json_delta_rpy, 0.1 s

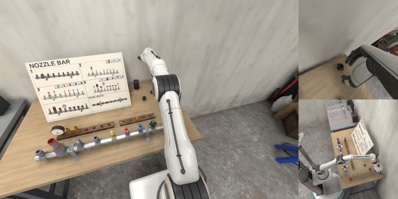R 851 -184 64, -2 0 -100, 49 -87 -1, 52, tips 22 30 176, 34 103 178, 9 103 178, -14 57 94, -31 55 85. Base. Camera 22 133 681, 69 -20 -70, -28 -96 0

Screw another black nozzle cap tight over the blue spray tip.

{"arm": {"position": {"x": 4.5, "y": -2.0, "z": -4.3}, "rotation": {"roll": 0.0, "pitch": 0.1, "yaw": 0.5}}}
